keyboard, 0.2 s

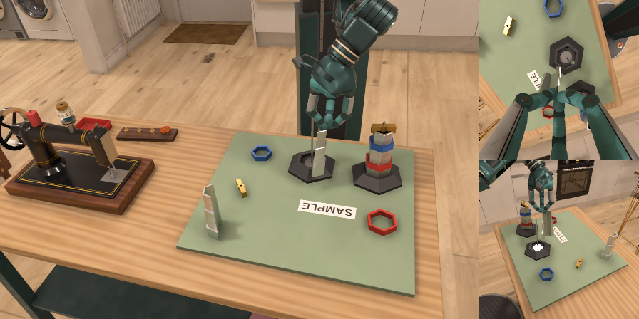R 142 523 733, -6 100 4, 96 5 29, 0, tips 0 -11 153, 3 2 149, -3 2 150. Base. Camera 713, -7 64 77, 99 11 0

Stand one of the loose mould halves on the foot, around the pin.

> d13 f5 w27 e3 j1 z25 index 0 -1 0 middle 0 0 1
